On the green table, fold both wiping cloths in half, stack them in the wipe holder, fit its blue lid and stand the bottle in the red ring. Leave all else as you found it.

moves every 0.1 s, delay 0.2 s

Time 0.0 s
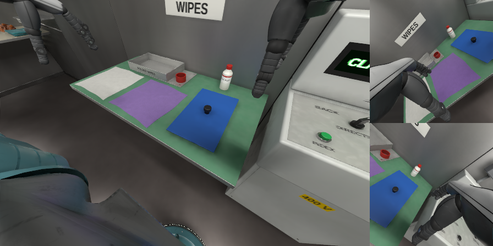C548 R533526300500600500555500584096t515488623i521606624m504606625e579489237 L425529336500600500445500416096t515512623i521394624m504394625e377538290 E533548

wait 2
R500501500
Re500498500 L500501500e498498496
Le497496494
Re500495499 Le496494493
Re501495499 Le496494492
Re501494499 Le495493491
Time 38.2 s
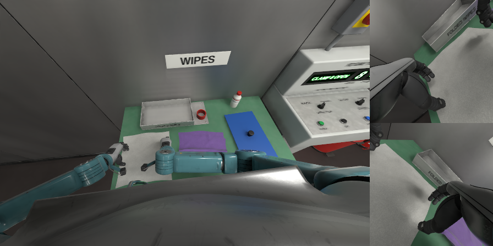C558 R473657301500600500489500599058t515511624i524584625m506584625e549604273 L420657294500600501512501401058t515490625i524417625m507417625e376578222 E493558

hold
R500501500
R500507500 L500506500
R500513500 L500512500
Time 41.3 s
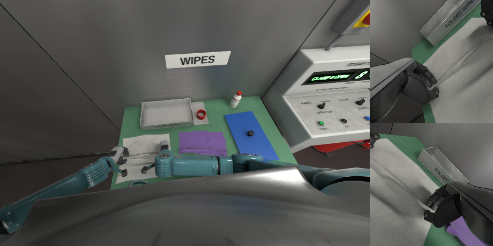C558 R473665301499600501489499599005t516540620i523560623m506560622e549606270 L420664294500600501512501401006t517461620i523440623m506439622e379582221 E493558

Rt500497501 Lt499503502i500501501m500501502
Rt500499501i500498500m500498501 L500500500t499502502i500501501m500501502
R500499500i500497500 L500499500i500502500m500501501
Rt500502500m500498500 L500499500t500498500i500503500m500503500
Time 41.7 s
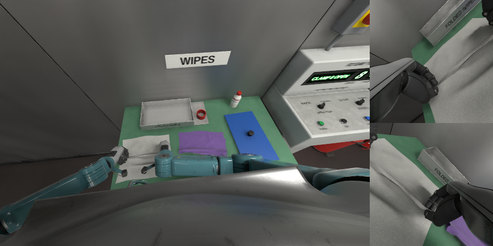C558 R473665301499600501489498599003t516539621i523557624m506558623e549606270 L420665294500600501512501401002t516460621i523444623m506443623e379582221 E493558

Rt500503500i500497500m500497500 Lt500497500i500503500
Li500503500m500502500
Ri500498500 Lt500497500i500503500m500502500
Rt500504499i500497499m499497499 Lt500496499i499504499m500503499
Lm500503499
Rt500505499m500497499 Lt500495499i499504499m500503499
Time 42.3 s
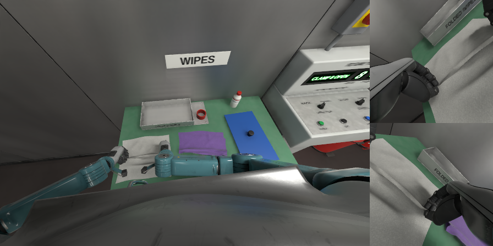C558 R473664301499600501489498599000t516540622i523554624m506555624e549605270 L420664294500600501512501401000t516460622i523446624m506446624e378582222 E493558

hold
Ri499497500m500497499
Lt500494498i500505498m500503499
Rt500505498i499496499m500496499
Rt500506498i499496499m500496499 Li499505499
R501499500 L500500500
R501497500 L500498500m500503499
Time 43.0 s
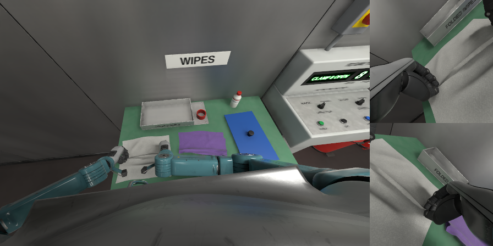C558 R473664301499600501489498599000t516539623i523553625m506554624e549606270 L420664294500600501512501401000t516460623i524448624m506448623e378582222 E493558

R500496500t500507498i500496499m499496499 L500496500i499505498
R500496501 L500495500t500493498
R500493502t500508498 L499493502m499503499
R500489503i499495498m500496498 L499490503
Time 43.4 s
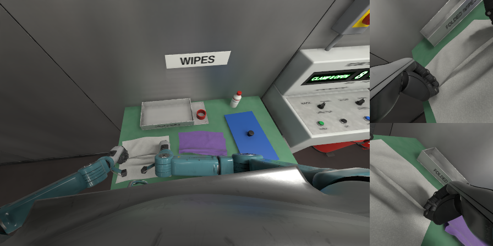C558 R473663301499600501489499599000t516539623i523553625m506553624e549605270 L420663294500600501512501401000t516460623i523449625m507448623e378582221 E493558

R499483505 L499483506
R499478508499500499500t500508497 L499477508500501500500m500503499
R499475509m500495498 L499475508
R499476508 L499477507
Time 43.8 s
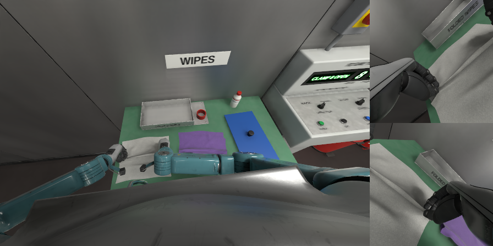C558 R473657303499600501489499599000t516539623i524553625m506553625e549605273 L420657296500600501512501401000t516460623i523449624m506449624e376578223 E493558

R500483505 L499484505
R500493502e500497506
hold
hold
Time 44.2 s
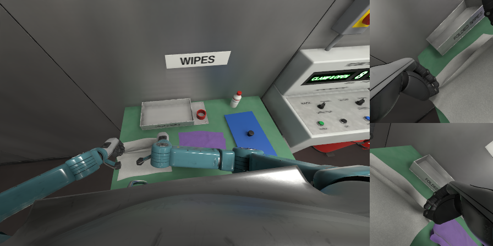C558 R472649306500600500488500599000t517539623i524553625m506553625e549603275 L419649298500600501511501401000t516460623i523449624m506449624e374576224 E493558

hold
R500498501 L500498502
R499488508 L499488509
R498477517 L498476517
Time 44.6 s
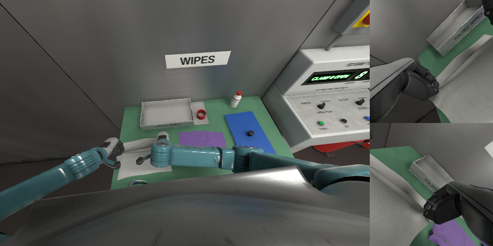C558 R472649306500600500489500599000t517539623i524553625m506553625e549603276 L419649299500600501511501401000t516460623i523449624m506449624e374575224 E493558

R497468525 L497467525499499501500m500503499
R496463531 L497463531
R495465537 L496465538500500500500
R495473541501500500500e491481523 L495473541i499504499
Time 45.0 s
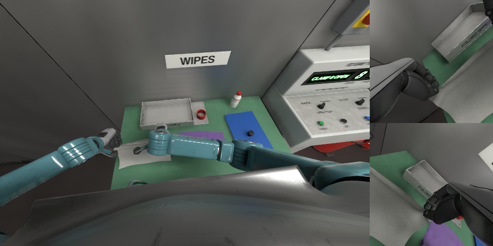C558 R471638314500600501488499599000t517539623i524553625m506553625e547600280 L418638307499600501512501401000t516460623i523449624m506449624e373574228 E493558

R495490539 L495489539
R497506530 L497505531t500494498i499504499
R500517505 L500518505t501494498m500503499e504506503
R502522481 L502523481
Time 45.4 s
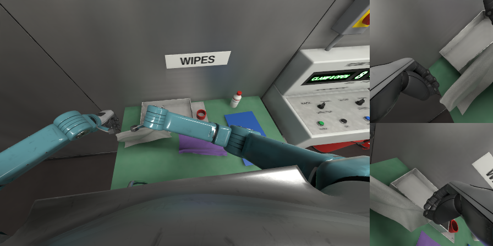C558 R469631331500600501489499599000t517539623i524553625m506553625e543593289 L416630325500600500512500401000t515458622i523450625m506450624e376576241 E493558

R502516480 L502516479
R501506491
hold
hold
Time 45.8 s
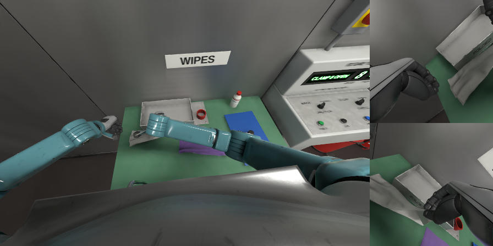C558 R470636326500600502488498599000t516539623i524553625m506553625e544596286 L417637320499600501512501401000t516458623i523450625m507451624e375577238 E493558

Lt500501501i500501500m500499501
hold
R500497500 L504505502500501500500t500503501i500498501m500496501
R500494500 L509512505500502500500t500510501i501493501m500489501
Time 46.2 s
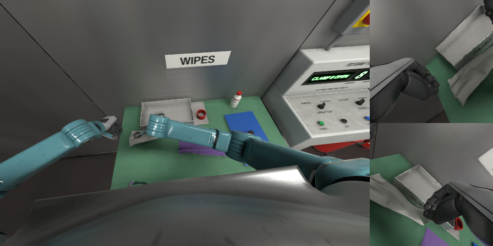C558 R470637326500600501489499599000t516539623i524553625m506553625e545596286 L417637319500600501512501401000t515459623i523450625m507450625e375577237 E493558

R500492500 L512516507500502500500t500517501i501484501m501481502
R500492500 L513517507500502500500t500516501i500484501m500485500
R500491500 L513518507500502500500t500510500i499487500m500489499
R500491500 L513518507500503500500i500492499
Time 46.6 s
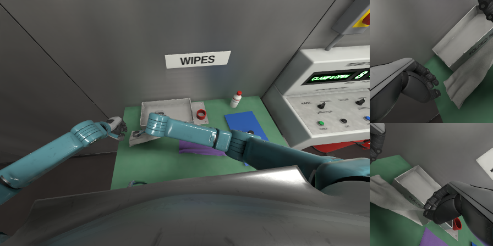C558 R470634326500600501489499599000t517539623i524553625m506553625e544596286 L421642322500600501509501400018t515471625i524440626m507436626e378580239 E493558

R500492501 L512517507i500496499
R500492501 L512515506501502500500
R500494500 L508510504
L503505501500501500500
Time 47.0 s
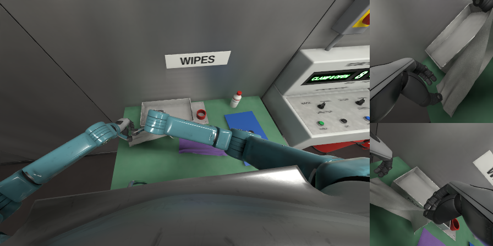C558 R470630326500600501489499599000t517539623i524553625m506553625e544595287 L427650325500600501505501400033t515477624i524429626m507429625e385587242 E493558

hold
hold
hold
hold
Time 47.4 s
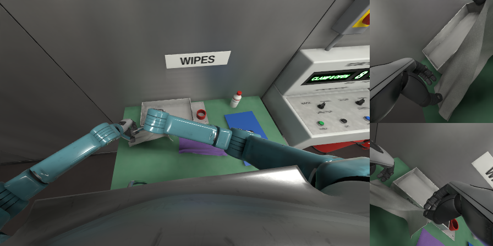C558 R470629326500600501489499599000t517539623i524553625m506553625e544595287 L428651325500600501504501400033t515477624i524429626m507429625e386588243 E493558

hold
hold
hold
hold
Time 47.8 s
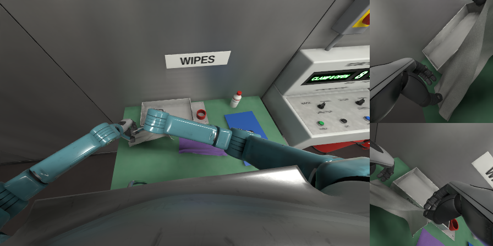C558 R470630326500600501489499599000t517539623i524553625m506553625e544595287 L428651325500600501504501400033t515477624i524429626m507429625e386588243 E493558

hold
hold
L501507500
L501514501
L501517501
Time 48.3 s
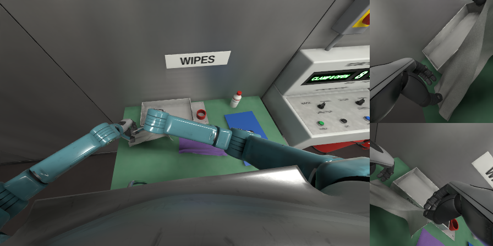C558 R470630326500600501489499599000t517539623i524553625m506553625e544595287 L428652325500600501504501400033t515477624i524429626m507429625e386588243 E493558

L501517500
L501517500
L501515501
L501509500
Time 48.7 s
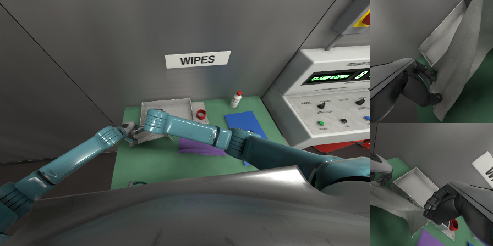C558 R470630326500600501489499599000t517539623i524553625m506553625e544595287 L428659325500600501504501400033t515477624i524429626m507429625e388590243 E493558

hold
hold
hold
Lt500499500i500501500
